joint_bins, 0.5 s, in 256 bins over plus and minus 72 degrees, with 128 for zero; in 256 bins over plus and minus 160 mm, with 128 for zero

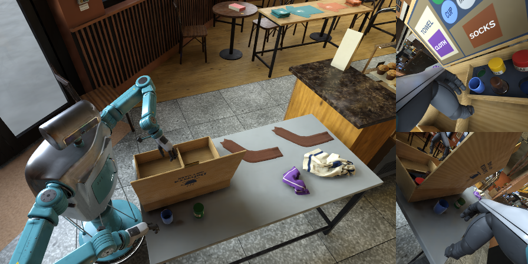R joints 95 83 -78 128 94 -49 -3, 464 -259 151, 10 11 -99, 69 71 14, 77, tips 15 0 124, 21 92 125, 4 94 125. L joints 133 58 -113 139 68 -62 66, 450 172 158, 0 0 -100, -93 36 0, 40, tips 15 -19 124, 21 -74 125, 4 -74 125. Torso joints 196. Base. Camera 764 -609 1162, -13 70 -70, 99 16 -2

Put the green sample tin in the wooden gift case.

127 91 127 101 123 128 125 185 128 130 128 128 126 128 128 123 128 128 128 128 128 128 128 128 106 128 128 128 128 128 128 128 128 128 128 128 128 128
